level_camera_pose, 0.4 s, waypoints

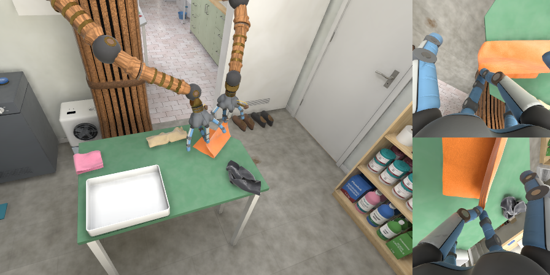R 89 915 900, 33 91 -24, 43 -37 -82, 0, tips 0 -9 181, 115 0 177, 0 5 182, -115 0 177. L 204 916 1092, 0 100 0, 24 0 -97, 0, tips 0 9 182, 115 0 177, -6 -4 181, -123 0 175. Base. Camera 1860, 7 70 71, 100 -9 0
R522729475533591476543463418000t500500500i500500500m500500500r500500500 L551729523500600500524500403000t500500500i500500500m500500500r500500500 B500500500

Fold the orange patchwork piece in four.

R517734478528593475545464418000t500521487m500472483r499500500 L547734526500600500522500403000t500477487m506526484r494500496
